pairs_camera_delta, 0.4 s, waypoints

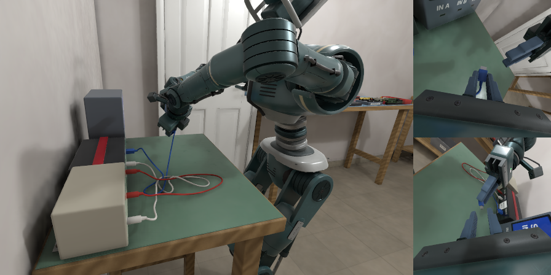R -138 -75 860, 5 74 -67, -45 -58 -67, 24. L -125 -25 799, -27 44 86, 58 -63 51, 19. Base. Camera 1238, 5 -94 -33

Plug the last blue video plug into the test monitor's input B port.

R: position x=-17 y=-35 z=+41 rotation rx=+9.1 ry=+25.4 rz=-8.5 | L: position x=-41 y=+8 z=+29 rotation rx=-16.6 ry=-16.2 rz=+1.3 grip=-19 | base forward=+0 left=+0 turn_left=+0.0
